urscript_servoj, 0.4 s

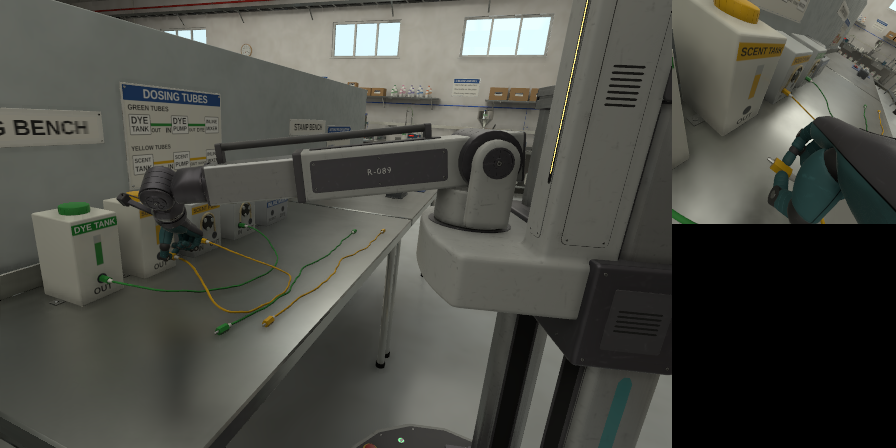R joints -7 81 152 -37 -81 112, 717 -28 92, 20 1 -98, -8 -100 -3, 0, tips 18 36 105, 19 58 104, 7 33 72, -8 29 65, -17 31 58. Torso joints 682. Base. Camera 253 773 443, 9 -96 -27, -99 -11 6
servoj([-0.1290, 1.4217, 0.152, -0.6512, -1.4110, 1.9513])
rq_move(255)
set_thumb([0.018, 0.036, 0.105])
set_index([0.019, 0.058, 0.104])
set_middle([0.007, 0.033, 0.072])
set_ring([-0.008, 0.029, 0.065])
set_little([-0.017, 0.031, 0.058])
set_torso([0.682])
set_base([0.000, 0.000, 0.0000])

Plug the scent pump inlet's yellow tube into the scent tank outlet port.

servoj([-0.0402, 1.3874, 0.182, -0.6551, -1.4590, 2.0539])
set_thumb([0.019, 0.054, 0.090])
set_index([0.022, 0.044, 0.095])
set_middle([0.007, 0.033, 0.070])
set_ring([-0.009, 0.029, 0.063])
set_little([-0.016, 0.031, 0.058])
